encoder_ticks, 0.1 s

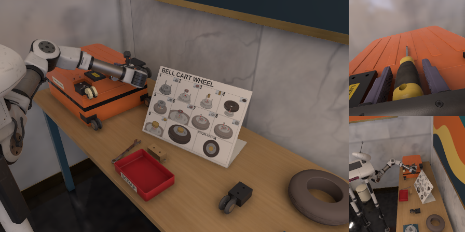R joints -21 111 122 85 138 108 -121, 904 54 226, 47 88 -8, 88 -47 0, 52. Torso joints 563. Base. Camera -142 -635 745, 79 28 -55, 33 -94 0
1812,3315,3440,3018,3613,3278,671,52,563,0,0,2048

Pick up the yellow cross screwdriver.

1813,3312,3441,3017,3614,3278,669,12,563,0,0,2048
